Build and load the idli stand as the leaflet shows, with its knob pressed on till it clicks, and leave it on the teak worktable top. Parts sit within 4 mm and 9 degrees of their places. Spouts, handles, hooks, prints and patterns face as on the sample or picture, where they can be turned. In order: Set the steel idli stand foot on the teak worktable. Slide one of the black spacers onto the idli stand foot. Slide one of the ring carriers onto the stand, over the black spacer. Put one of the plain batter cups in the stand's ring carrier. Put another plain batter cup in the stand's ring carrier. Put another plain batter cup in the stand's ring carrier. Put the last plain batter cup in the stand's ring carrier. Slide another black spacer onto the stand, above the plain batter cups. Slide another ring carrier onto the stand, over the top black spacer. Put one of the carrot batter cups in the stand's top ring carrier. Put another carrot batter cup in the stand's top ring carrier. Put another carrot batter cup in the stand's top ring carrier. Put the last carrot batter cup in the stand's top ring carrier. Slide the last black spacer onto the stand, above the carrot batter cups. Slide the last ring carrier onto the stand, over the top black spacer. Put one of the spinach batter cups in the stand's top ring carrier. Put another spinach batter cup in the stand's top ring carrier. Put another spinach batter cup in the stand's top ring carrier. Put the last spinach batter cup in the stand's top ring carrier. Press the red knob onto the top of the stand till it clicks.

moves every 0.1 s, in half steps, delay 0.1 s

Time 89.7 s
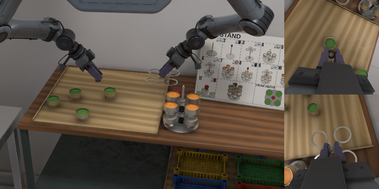C530 R529737699441580510516500599020e606649636 L466737688560580507511500401021e381658628

R563462447 L597474453
R563462447 L597474453
R563462447 L595472454
R561462446 L595472454
R560464444 L595472454
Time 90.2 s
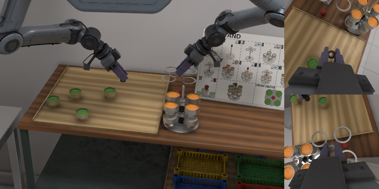C530 R546727684440580510516500599020e622634622 L493729675560580506511500401021e392665623

R559466443 L598472454
R559468440 L597472456
R557470436500500500500 L595470454
R555474433 L595470454
R552480430 L595472454
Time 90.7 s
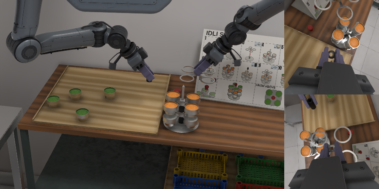C530 R562717667441580510516500599020e633611614 L519721662560580506511500401021e408671620

R549488430 L594476456501500499500
R546498433 L591482456
R537504444 L578492463
R527508462 L558500471
R516508479 L534504483
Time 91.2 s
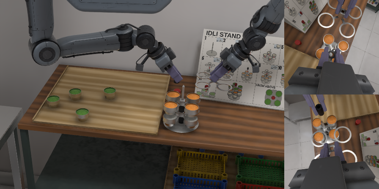C530 R574715649440580510516500599020e636591614 L544716650560580507511500401021e425673621

R506504492 L513502493
R501502499
hold
hold
L501506501
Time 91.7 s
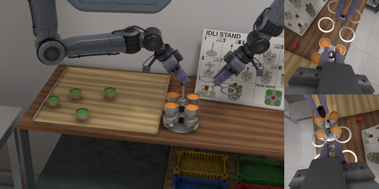C530 R577716646440580510516500599020e636590614 L549716647560580507511500401021e428673622

L503512503499500501500
L501516504
L500520503
L499534501
L500552500
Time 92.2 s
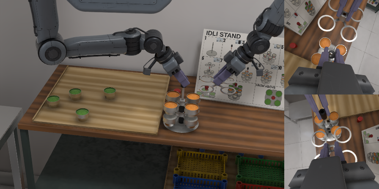C530 R577716646440580510516500599020e636590614 L549720648560580506511500401021e429673622

L500560500
L500556500
L500538500
L500518500
hold
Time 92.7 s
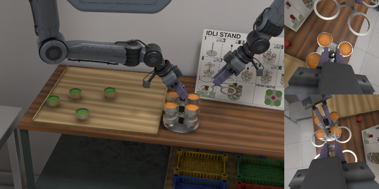C530 R576716646440580510516500599020e636590614 L549733648560580506511500401021e430673624

hold
hold
L500502500501500501540
L500502500501500501540
L500502500500500500540
L499502499500500500540
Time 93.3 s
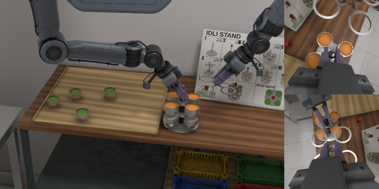C530 R577716646440580510516500599020e636590614 L549734648559580507511500401021e430673624

L500500500500500500534
hold
hold
hold
R499500499 L499496499
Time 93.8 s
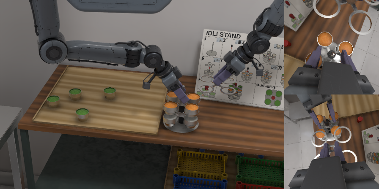C530 R576716646440580510516500599020e636590614 L549734648559580507511500401063e430673624

R486498500 L490484498
R470498501 L476470498
R452496502 L456458504500500506500
R435492502 L440454511498500513500
R422488503 L429466530498500521500
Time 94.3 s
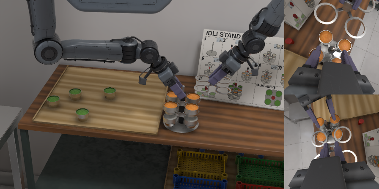C530 R570716646440580510516500599020e636593614 L544728648558581506511500401063e425673623

R418488502 L419484549497500525500
R421496505 L416500557495500527500
R429504502 L420512556495500524500
R448508501 L436518543498500518500
R466508502 L454518528500500514500
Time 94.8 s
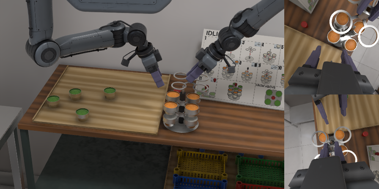C530 R549715647441580510516500599020e634605611 L523724660540592504511500401063e423673617

R483506503 L477512514
hold
L500500500499500501500
hold
hold
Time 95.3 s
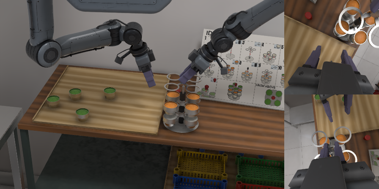C530 R544716648440580510516500599020e633610610 L516727664534594504511500401063e424673617

R501506499500502500500
R503510497
R503514497
R500518500
R500534500
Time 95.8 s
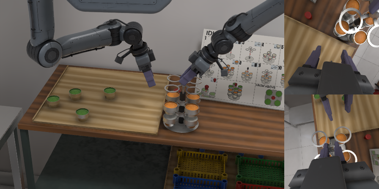C530 R545718648441580510517500599020e633611609 L516727664534594504511500401063e425673617

R500548500e487538498
R500536500
R500516500
hold
R500502500
